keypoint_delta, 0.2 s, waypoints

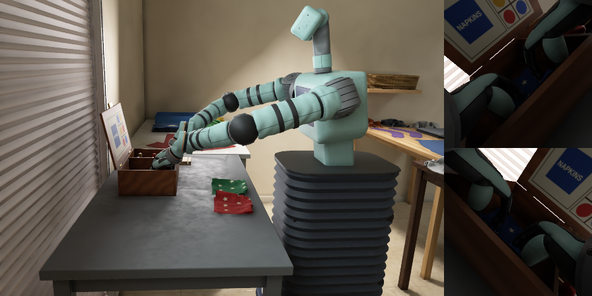R -223 441 1336, 2 98 -22, -96 -4 -26, 25, tips 13 20 104, 18 58 105, 3 58 105. L -216 440 1264, -2 97 22, 99 4 -10, 25, tips 13 -21 104, 18 -58 105, 3 -58 105. Base. Camera 478, 1 24 97, 100 -3 0

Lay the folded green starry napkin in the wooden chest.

R502490500502500501493499499t500499500i500501500m500501500 L501489499494500500503500499t500500500i500500500m500499500 B500499500
